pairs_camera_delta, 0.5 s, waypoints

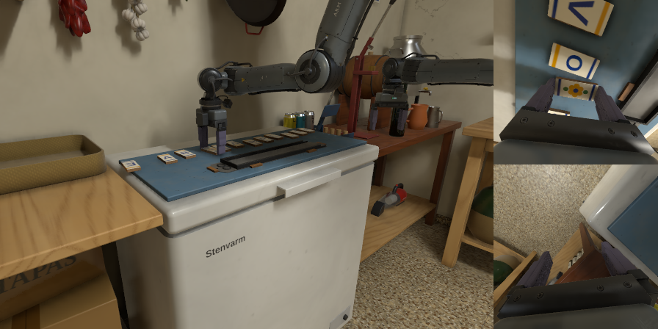R 527 -143 1093, 0 95 32, -100 -1 2, 94. L -110 -54 929, 0 95 31, 72 22 -66, 74. Base. Camera 271, 0 -95 -31

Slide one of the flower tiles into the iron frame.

R: position x=+0 y=+0 z=+0 | L: position x=-18 y=-12 z=+1 rotation rx=-0.1 ry=+6.4 rz=+2.3 grip=-4 | base forward=+0 left=+0 turn_left=+0.0
